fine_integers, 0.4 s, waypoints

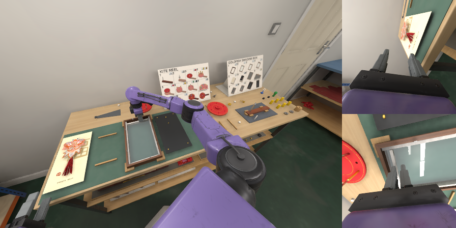R 633 -262 49, 0 0 -100, -92 40 0, 13. L 514 263 75, 91 -40 -12, -11 5 -99, 54. Base. Head -43 45. Camera 109 -55 622, 52 -48 -71, -68 -73 0
63269,-26178,4907,-17213,26253,-15,1280,51388,26342,7457,-10535,16122,-14287,5413,0,0,0,-7510,7861

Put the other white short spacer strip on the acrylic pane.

62175,-23311,2425,-17122,26339,125,1280,51392,26340,7450,-10538,16125,-14284,5413,0,-2,-2,-7498,7858
